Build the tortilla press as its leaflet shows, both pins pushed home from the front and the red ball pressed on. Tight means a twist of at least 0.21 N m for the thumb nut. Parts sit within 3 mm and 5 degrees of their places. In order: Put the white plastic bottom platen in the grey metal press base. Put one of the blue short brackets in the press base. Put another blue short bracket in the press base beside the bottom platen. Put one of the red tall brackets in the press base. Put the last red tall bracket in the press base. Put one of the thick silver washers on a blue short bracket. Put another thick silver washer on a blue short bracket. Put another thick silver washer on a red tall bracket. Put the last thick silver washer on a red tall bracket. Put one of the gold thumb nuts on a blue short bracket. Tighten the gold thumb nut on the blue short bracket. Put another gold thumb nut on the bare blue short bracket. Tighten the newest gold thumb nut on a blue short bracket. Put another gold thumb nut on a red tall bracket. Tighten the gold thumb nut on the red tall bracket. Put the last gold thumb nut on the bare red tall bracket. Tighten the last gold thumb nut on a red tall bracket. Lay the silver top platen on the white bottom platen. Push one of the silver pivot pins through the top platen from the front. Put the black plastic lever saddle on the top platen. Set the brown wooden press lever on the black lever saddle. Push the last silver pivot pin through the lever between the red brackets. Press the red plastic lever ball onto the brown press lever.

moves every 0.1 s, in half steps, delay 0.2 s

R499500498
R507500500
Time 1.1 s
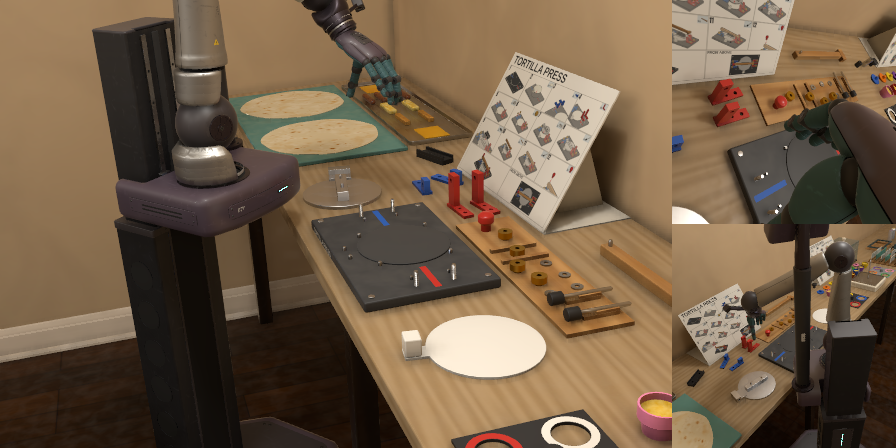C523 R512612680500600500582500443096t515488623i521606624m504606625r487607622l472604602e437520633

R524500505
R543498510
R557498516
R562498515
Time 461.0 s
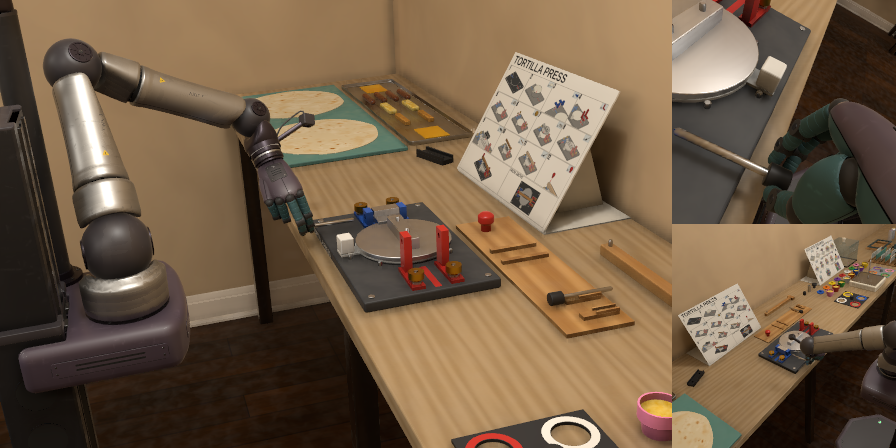C523 R474662630523597507528500404016t515530624i523562626m506562625r490542556l478542551e379575618

hold
hold
R501498497
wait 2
R503498498
R506498499501500497500
R510498501
R512496500
R513496502501500497500
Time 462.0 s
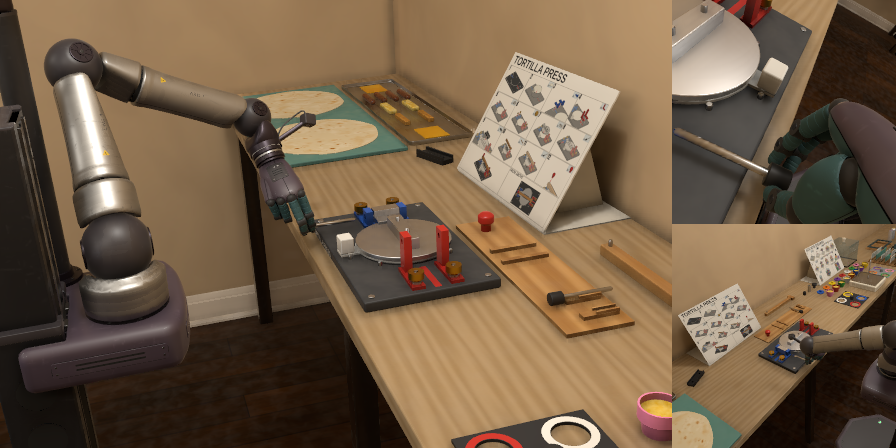C523 R475662630524597507528500404016t515530624i523562626m506562625r490542556l478542551e380575618

R513496502
R513496502501500497500
R513498502
R512498500
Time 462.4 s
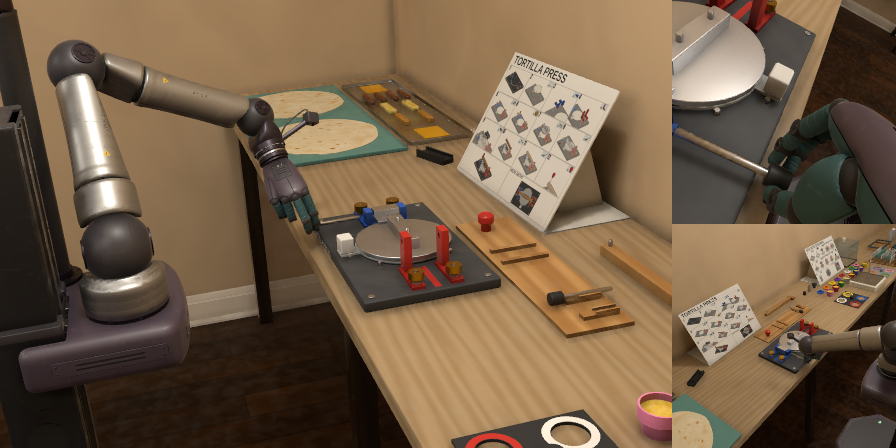C523 R477661631525596508528500404016t515530624i523562626m506562625r490542556l478542551e381576619

R510500501
R507498500
R507498500
R506498499
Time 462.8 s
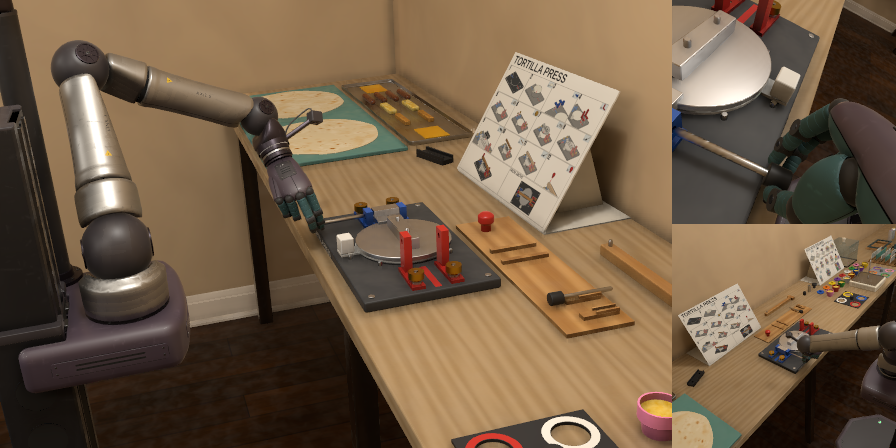C523 R479661631526596508528500404016t515530624i523562626m506562625r490542556l478542551e382576620

R506500499
R504500500
R507498500
R507498500
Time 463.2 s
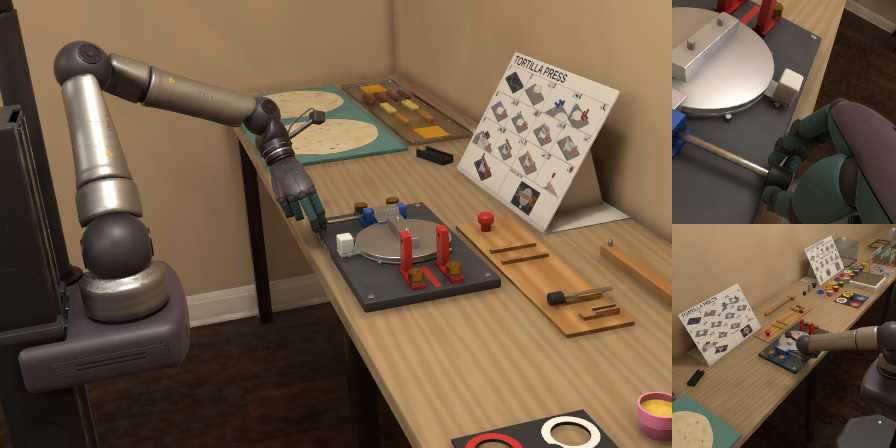C523 R480661632526596508528500404016t515530624i523562626m506562625r490542556l478542551e383577621

R498498497
hold
hold
hold
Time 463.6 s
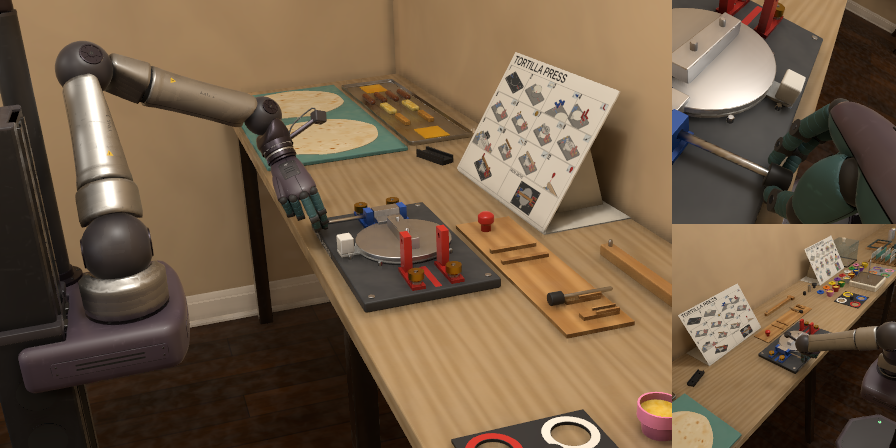C523 R481661632526596508528500404016t515530624i523562626m506562625r490542556l478542551e383577621

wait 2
R499498498t502527490i498485494m499489495r500501500
R504498500t503532487i498483493m499486494
R508500502t503533486i497482493m499485494
R513500502
R516500504
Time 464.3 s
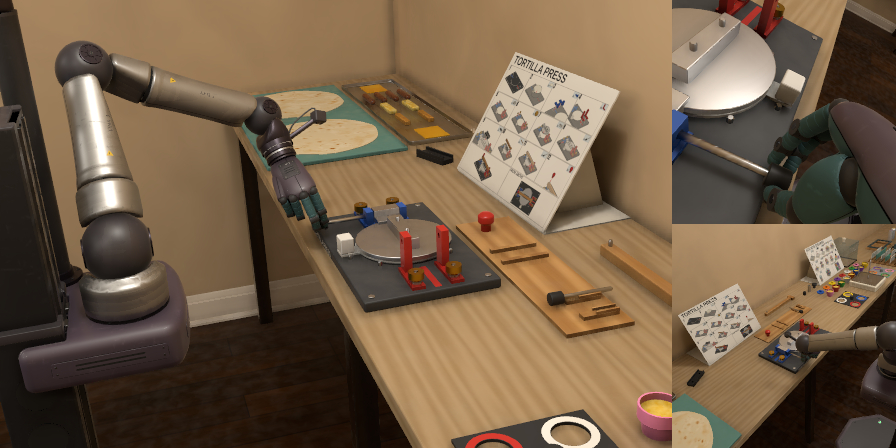C523 R481661632525596507528500404015t514531624i524561626m506562625r490543556l478542551e383577621

R518498503
R519498505502500499500
R518498503
R518498503
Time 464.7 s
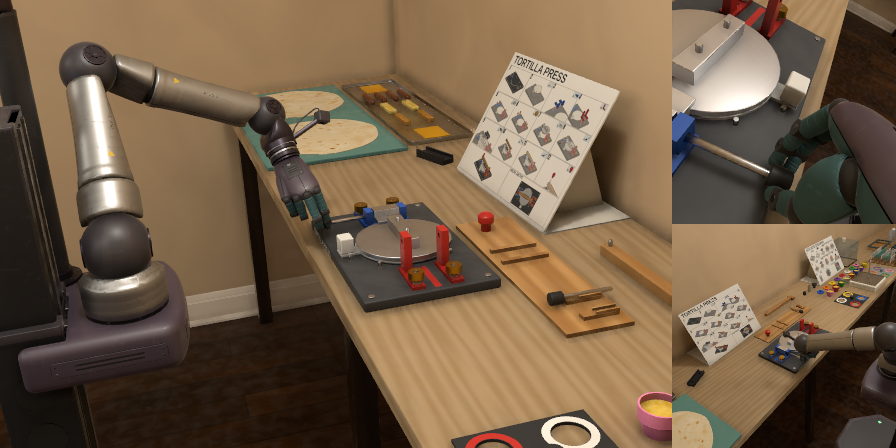C523 R483661632525596507527500404015t513531624i523561626m505562625r490543556l478542551e385578622

R518498503
R519498505
R519498505
R519498505t506532486i498482493m500485493r500500499
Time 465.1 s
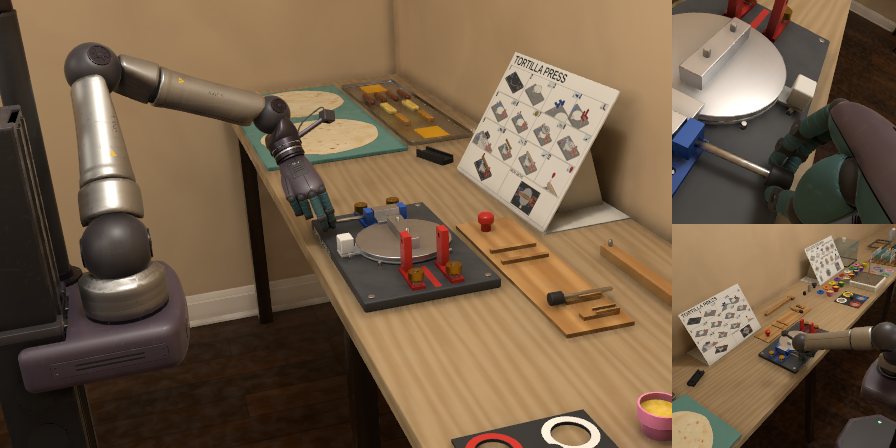C523 R485661633525596508527501404015t513531624i523561626m505562625r490543556l478542551e387578624

R519498505
R518498503
R518498503
R518498503
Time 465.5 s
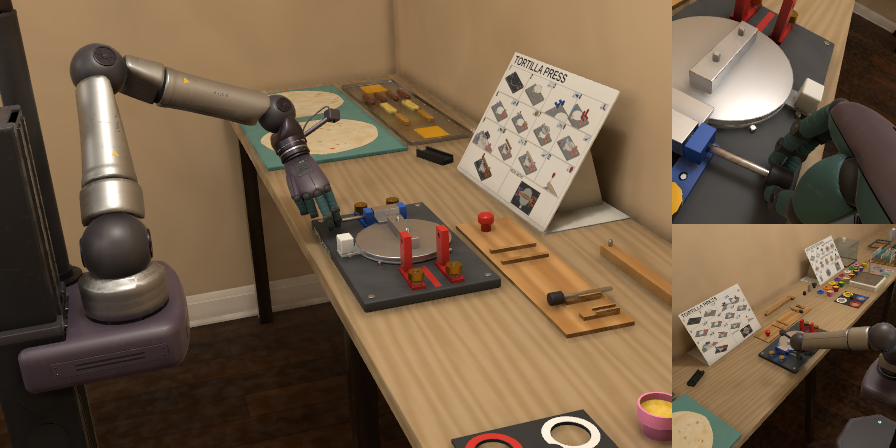C523 R488661634525596508527500404015t514531624i523561626m506562625r490543556l478542551e389579625

R519498505
R519498505
R519498505
R519498505
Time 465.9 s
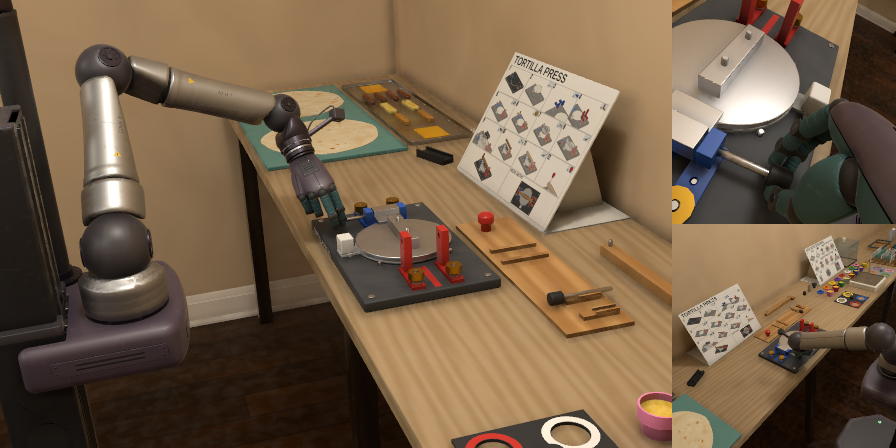C523 R490661634525596508527500404015t514531624i523561626m506562625r490543556l478542551e390580626

R519498505
R518498503
R518498503
R518498503
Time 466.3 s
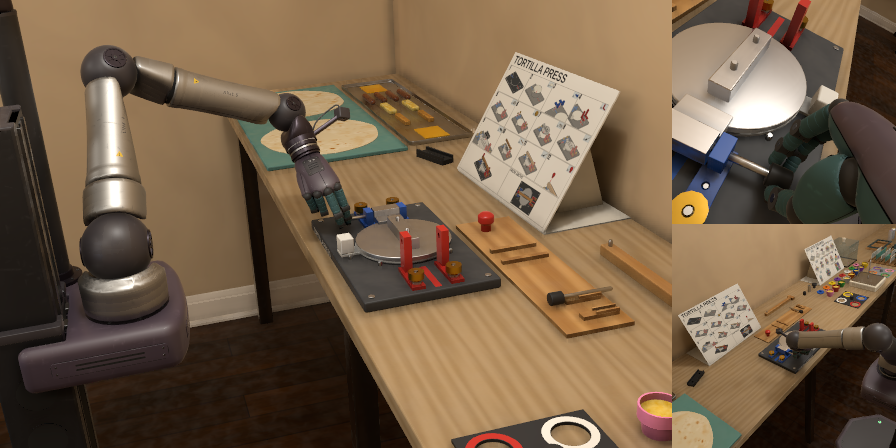C523 R493661635525596508527500404015t514531624i523561626m506562625r490543556l478542551e392581627

R519498505
R519498505
R518498503
R518498503
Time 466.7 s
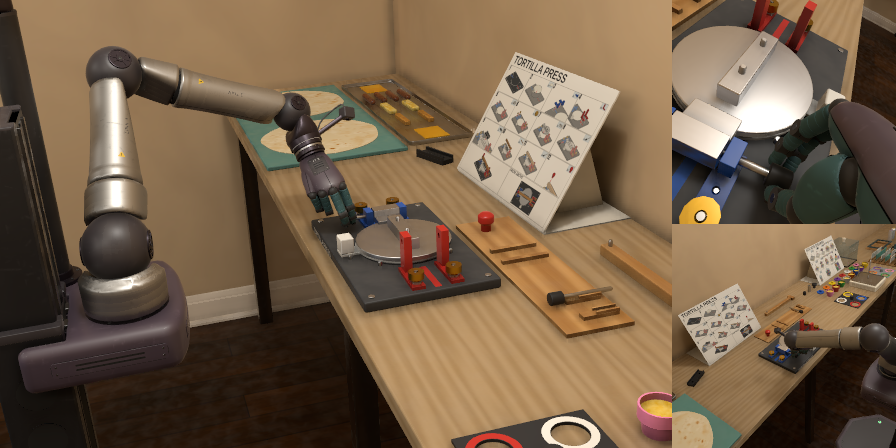C523 R495661636525596508527500404015t514531624i523561626m506562625r490543556l478542551e394581628

R518498503
R519498505
R518498503
R518498503
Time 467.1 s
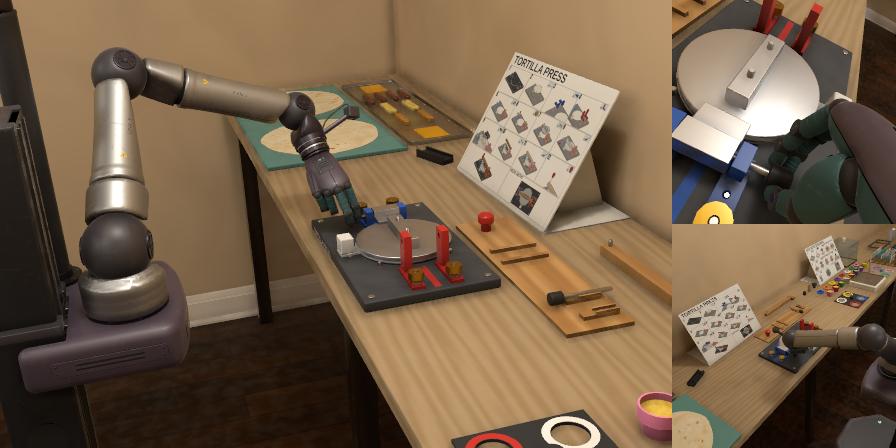C523 R497661637525596508527501404015t514531624i523561626m506562625r490543556l478542551e396582629

R518498503
R516498504
R515498503
R514498504
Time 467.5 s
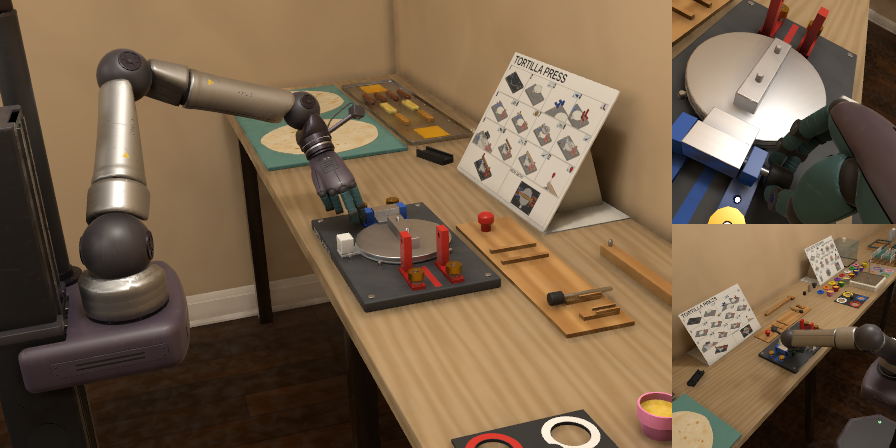C523 R500661637525596508527500404015t514531624i523561626m506562625r490543556l478542551e398583630

R514498504
R514498504
R514498504
Rt507532486
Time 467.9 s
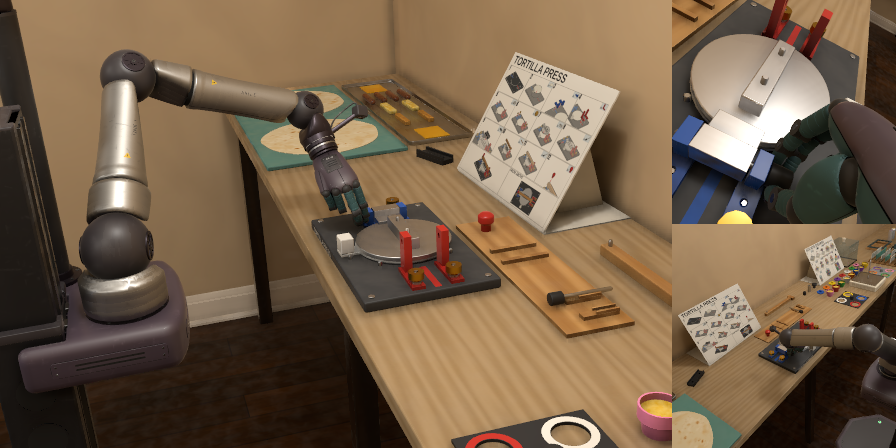C523 R501661638525596507527500404015t514531624i522561626m506562625r490543556l478542551e400584631

hold
hold
hold
hold
R505498501t503517495i500490497m499492497
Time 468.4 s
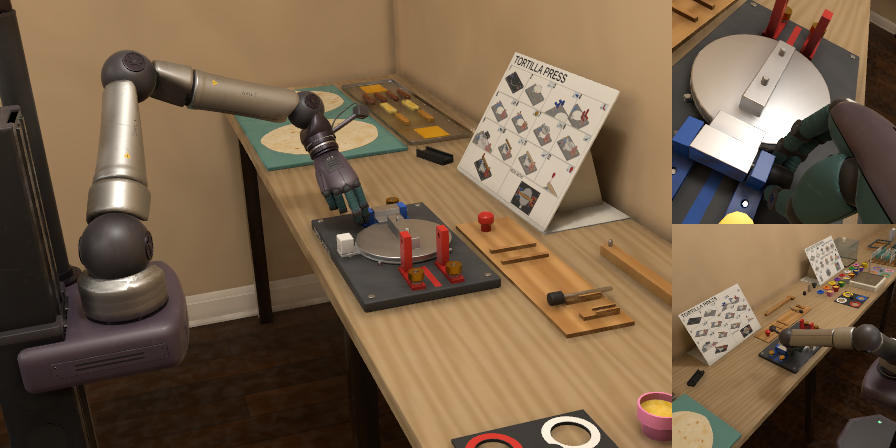C523 R501661638525597507527500404015t514531624i522561626m506562625r490543556l478542551e400584631

R500498500t499500500i500499500m500499500
Rt500498500i500502500m500502500
R500498500t500496500i499504500m500504500
Rt501491499i500510499m500510499r500499502l500499501
Rt501490500i501512499m500511500r500498506l501497503
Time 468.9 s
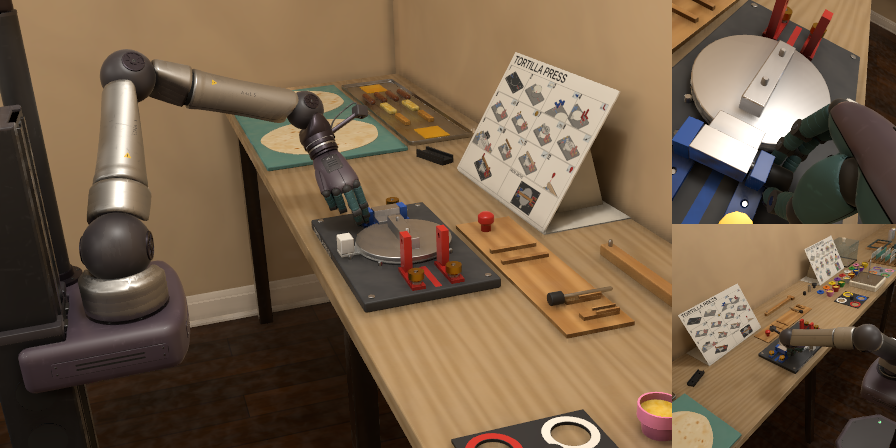C523 R502661638526596508527500404020t514529624i522564626m506564626r490543556l478542551e400584630

Rt501494500i501508500m500507500r500498506l501498505
Ri501502500r500497504
Rr500500504l500500502
Rl500500503
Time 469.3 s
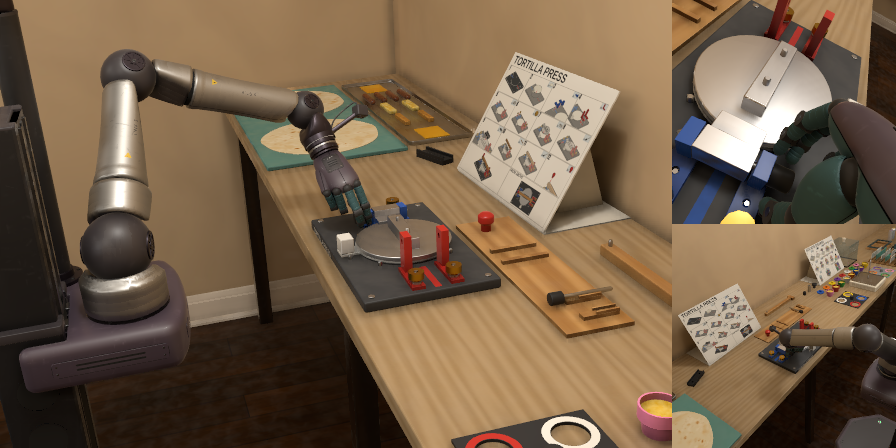C523 R502661638526596508527501404040t515520624i523575625m506574625r490540561l479539555e400584630

R496498498r500501503
Rl500500503
hold
Rr500500501
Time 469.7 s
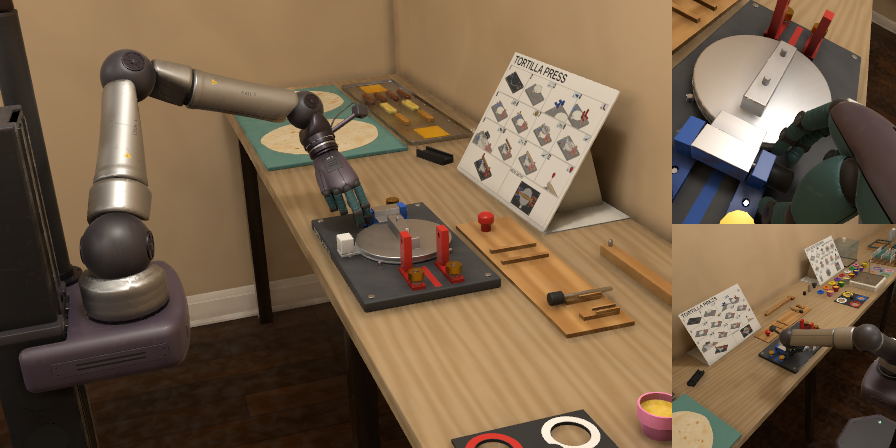C523 R501661638526596508527501404039t515520624i523574625m506574625r490540565l478539558e400583630

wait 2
R498476497
R500454500
R509430520
R520428546
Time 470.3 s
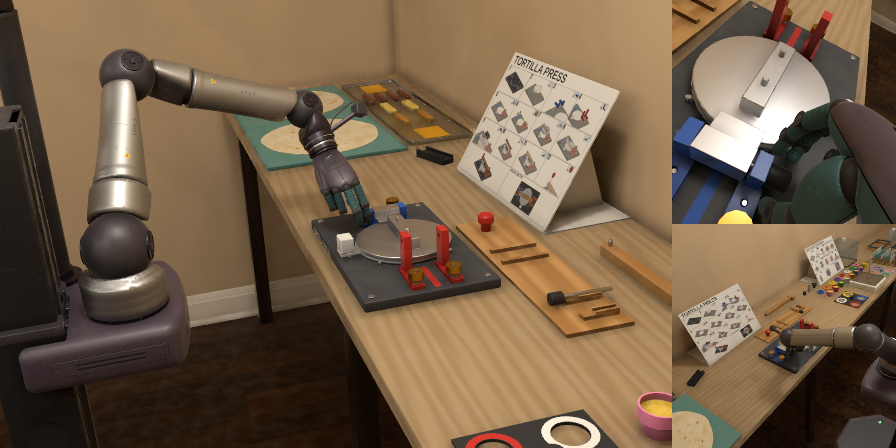C523 R501660638526596508527501404039t515520624i523574625m506574625r490540566l478539559e399583630

R533444582
R544468609
R546490617
R544498609
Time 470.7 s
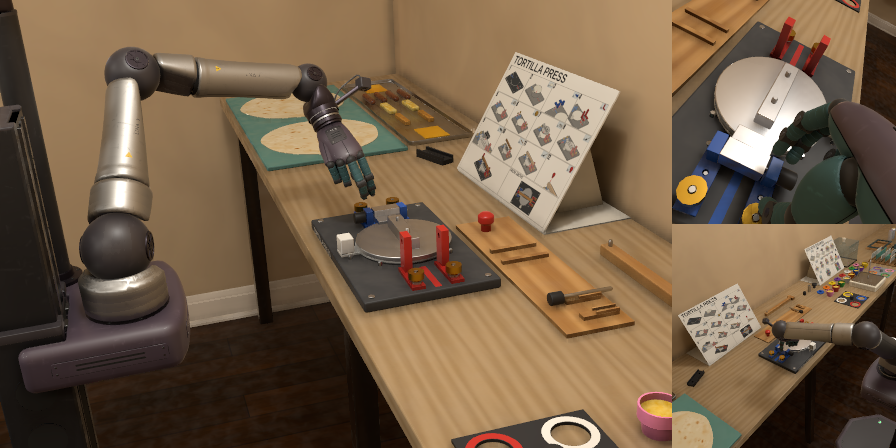C523 R505648647526596508527501404039t515520624i523574625m506574625r490540566l478539559e402582630

R537500589
R529498571
R518498543
hold
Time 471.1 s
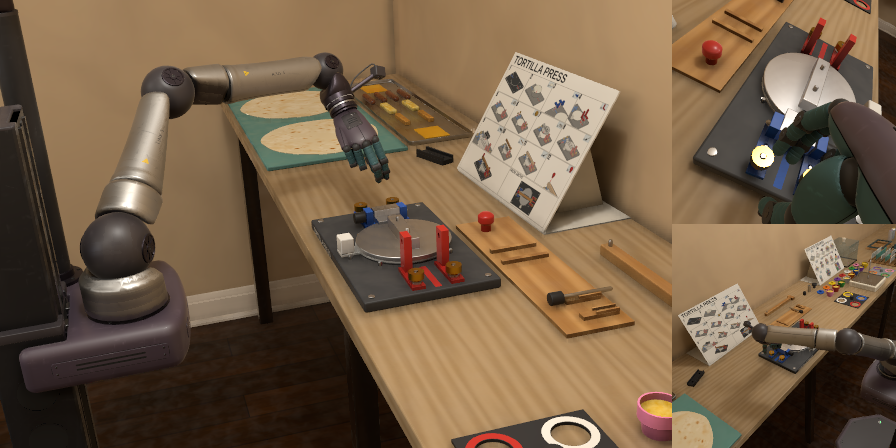C523 R513648666526596507527500404039t515520624i523574625m506574625r490540566l478539559e415593637

hold
hold
hold
B502502500
B509510500
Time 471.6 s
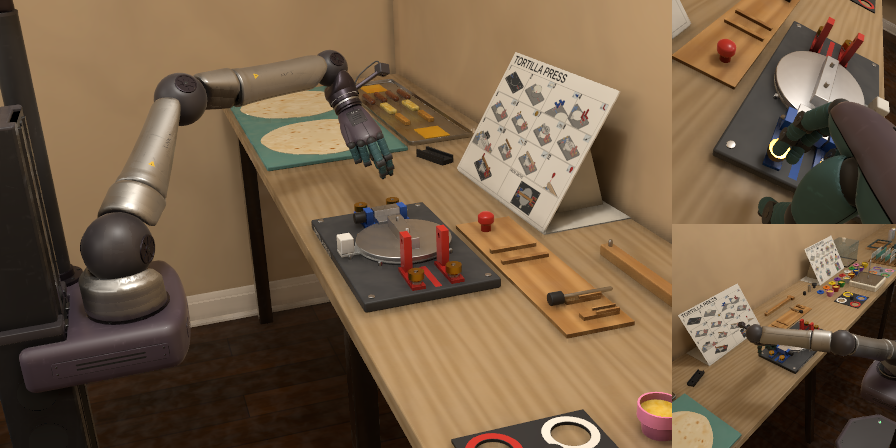C523 R514648670526596508527500404039t515520624i523574625m506574625r490540566l478539559e420597638

B520521501
B530532501
B538539502
B542544502
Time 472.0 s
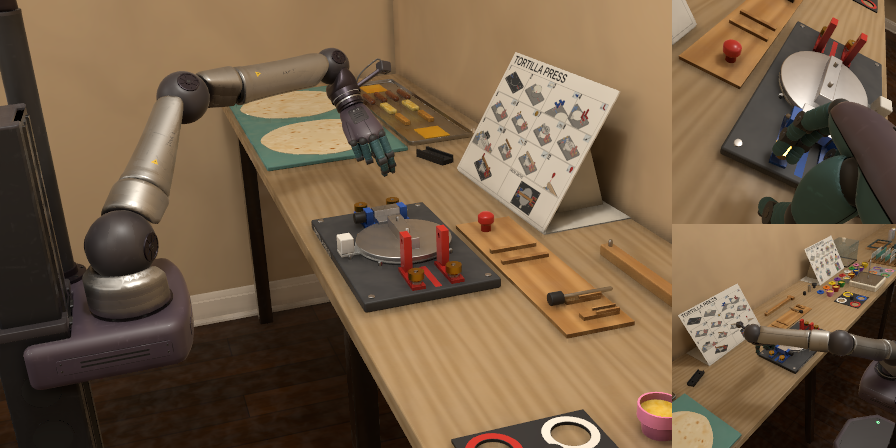C523 R516647674526596508527501404039t515520624i523574625m506574625r490540566l478539559e423597642

B543546502
B542544501
B538540501
B531532502
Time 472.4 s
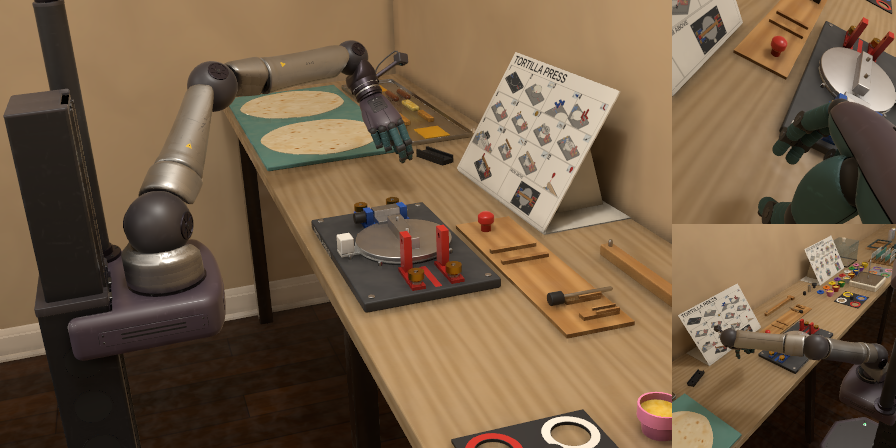C523 R527648697526596508528501404039t515520624i523574625m506574625r490540566l478539559e433598664

B521523501
B511512501
hold
hold
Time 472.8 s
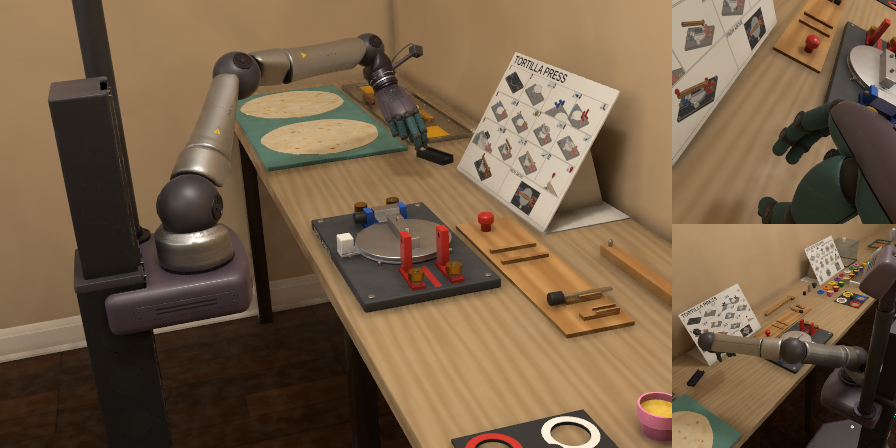C523 R536648714526596508528500404039t515520624i523574625m506574625r490540566l478539559e442597681

hold
hold
hold
hold
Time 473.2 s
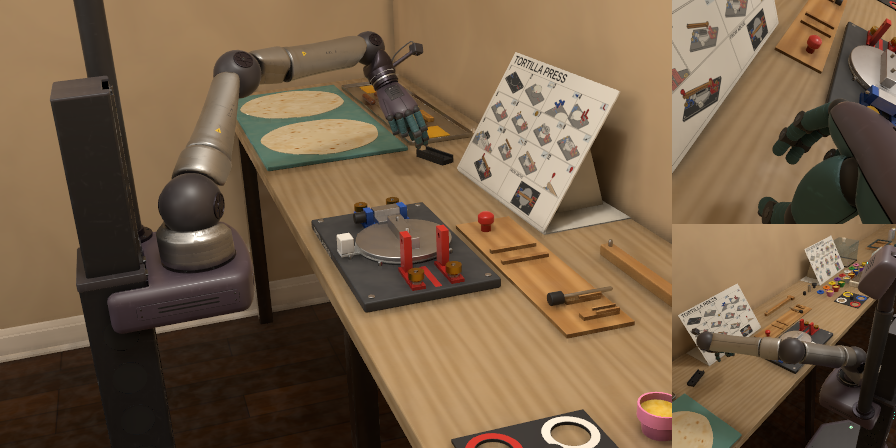C523 R536648715526596508528501404039t515520624i523574625m506574625r490540566l478539559e442597682

hold
R504498507499486503500
R510500517499472503500
R515502531499454505500
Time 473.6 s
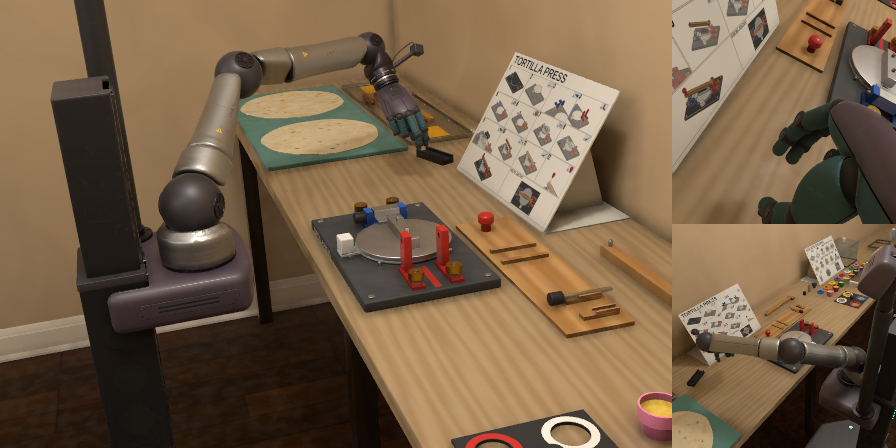C523 R536648715526596508528501404039t515520624i523574625m506574625r490540566l478539559e442597682

R518502536497444506500
R519500537495436507500
R521502536494432506500t500494500i500506500m500506500
R521500536494430506500t500492500i500508500m500507500
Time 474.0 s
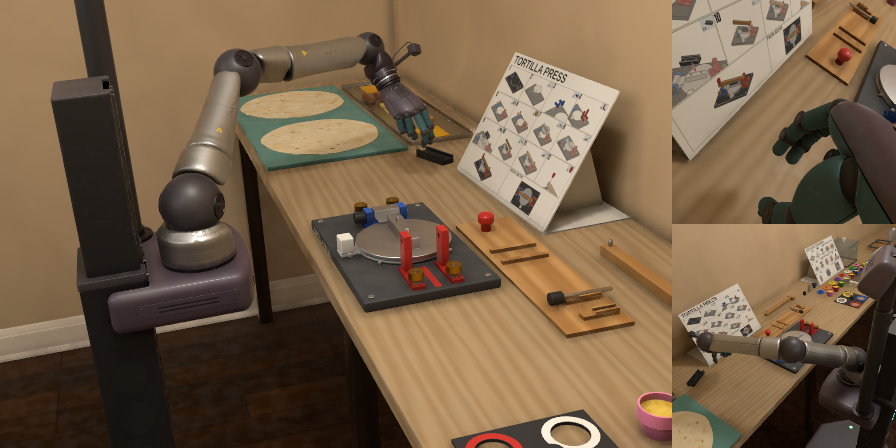C523 R538649720520597512549501413039t515520624i523574625m506574625r490540566l478539559e442596681

R519500537492430507500
R518500536491430505500
R518502536491430505500t500499500
R517502534492428502500
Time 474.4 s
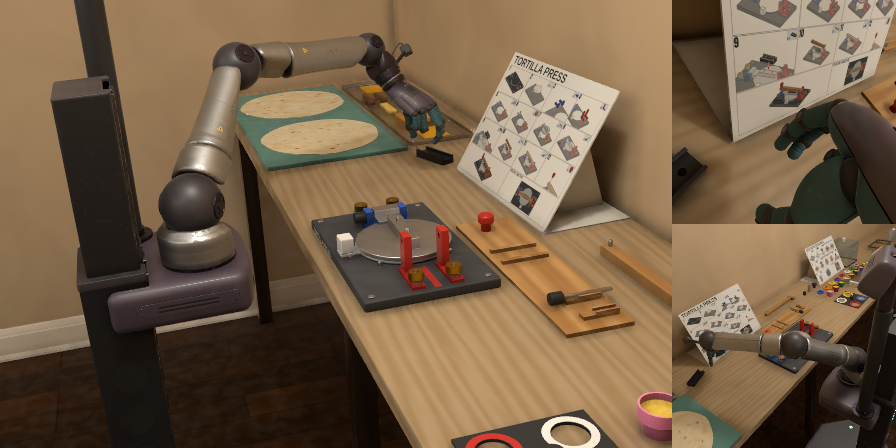C523 R542649727510598514580500440052t515513624i523580625m506580625r490540566l478539559e443592679

R517500534492430502500
R518500536491430500500
R519500537491430500500
R517502538492428498500
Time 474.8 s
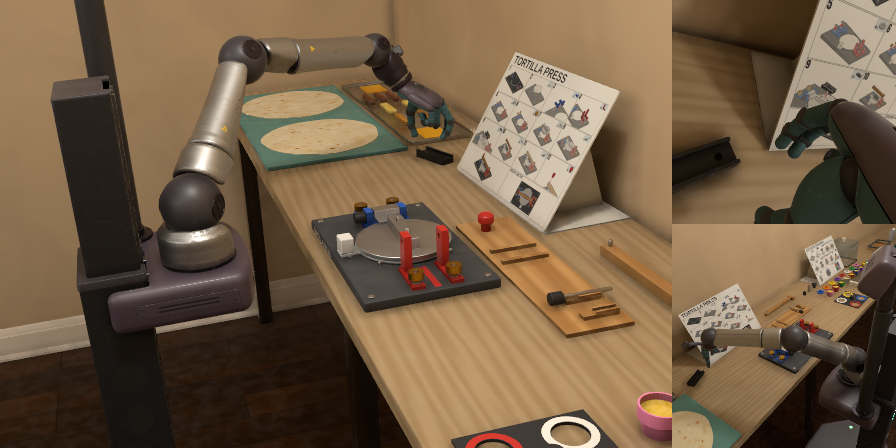C523 R545650734501599511599500483054t515512624i523581625m506581625r490540566l478539559e449588674

R517502538492430498500
R517502538492432498500
R517504538492436498500
R514512529494444497500
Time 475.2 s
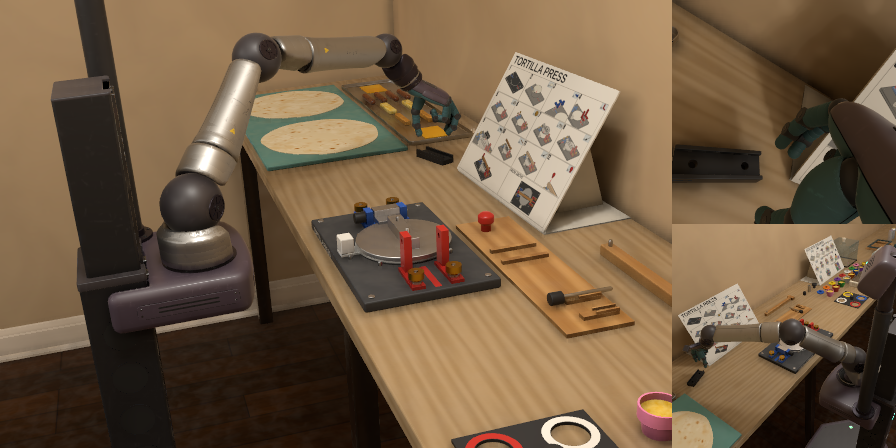C523 R548650740499600506598500520054t515512624i523581625m506581625r490540566l478539559e455587671

R507518517495454496500
R501516506498472497500
hold
R499500498502496499500
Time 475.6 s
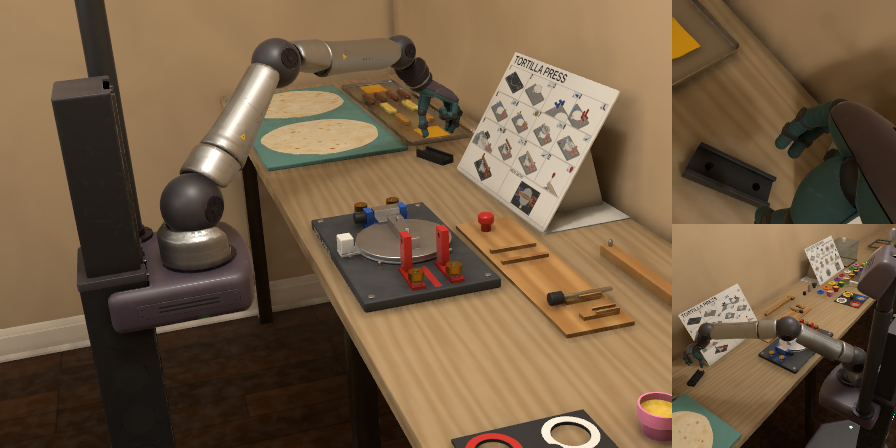C523 R551653746499600500585500552054t515512624i523581625m506581625r490540566l478539559e464590668

hold
hold
R493518508
R489538520498498501500
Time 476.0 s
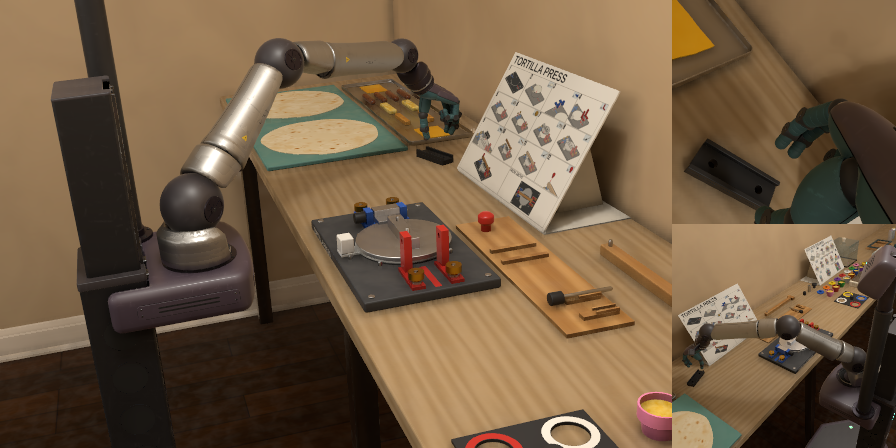C523 R551654746500600500582499557054t515512624i523581625m506581625r490540566l478539559e466590667

R487560526
R491566521
R494562510
R497548502
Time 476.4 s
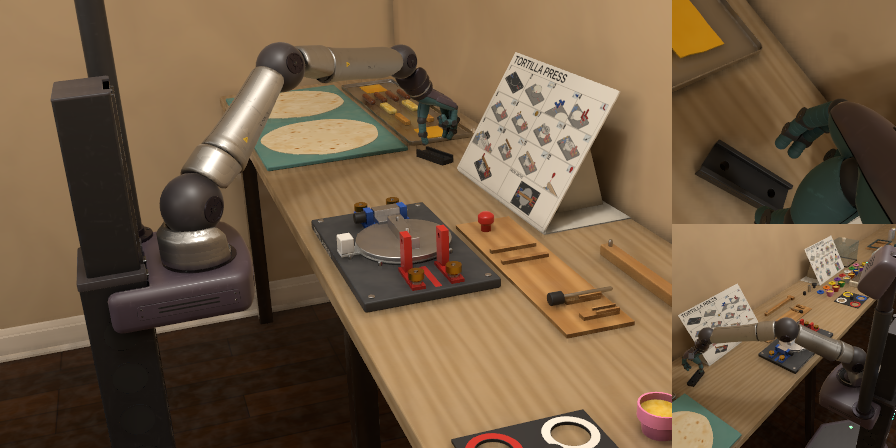C523 R550659749500600500582500558054t515512624i523581625m506581625r490540566l478539559e466593669

R497526499
R498512497
hold
Rt500506500i500495500m500495500
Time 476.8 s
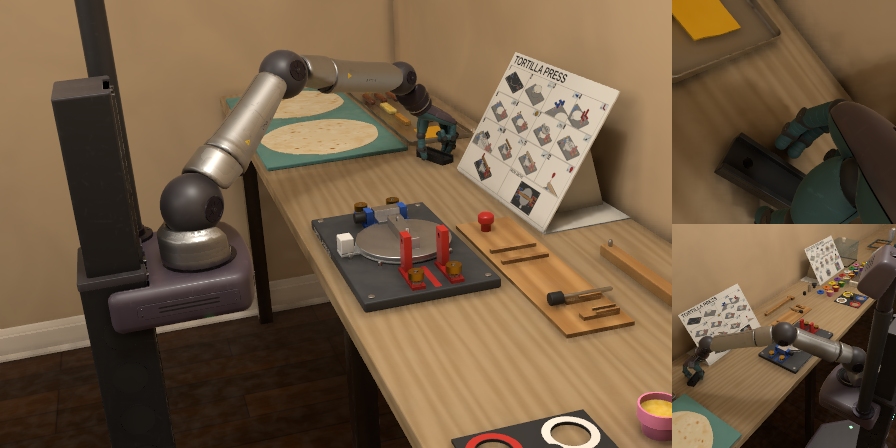C523 R549669751500600499582500558054t515512624i523581625m506581625r490540566l478539559e467596672

R499496498
Ri500495500m500495500
Rt500504500i500495500m500495500
Rt500504500i500495500m500495500
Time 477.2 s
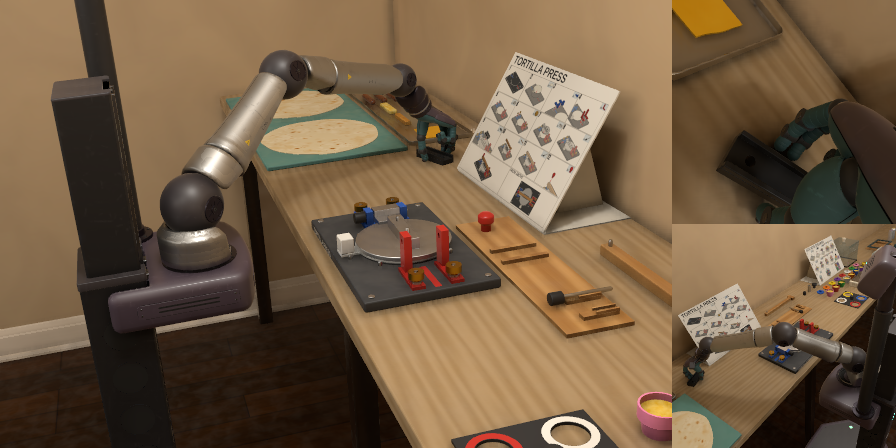C523 R549669751500600499582500558046t515516624i523578625m506577625r490540566l478539559e467596672

Ri500496500m500495500
Rt500504500i500496500m500495500
Rt500504500i500496500m500495500
Rt500499500i500496500m501500500
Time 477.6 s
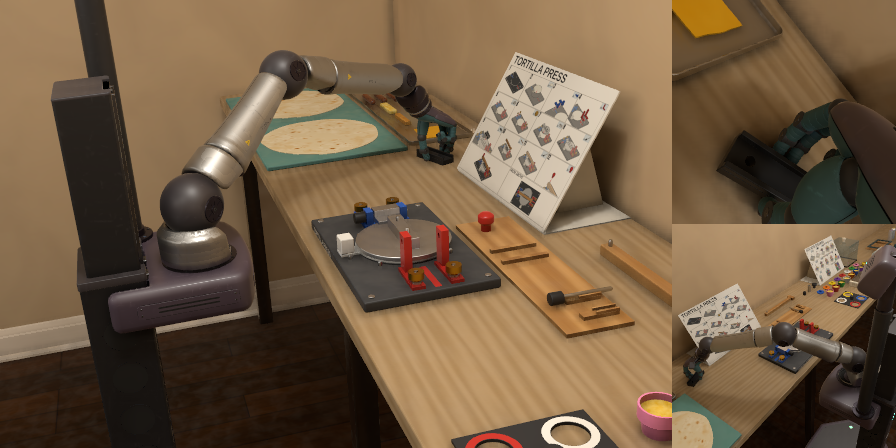C523 R549669751500600499582500558036t515521624i523572625m506571625r490540566l478539559e467597672

Rt500501500i501500500m500499500
Rt500507499i500499500m500497499r500500499
Rt501514497i500496499m500494498r500500497l501500497
Rt501516496i499493498m500493497
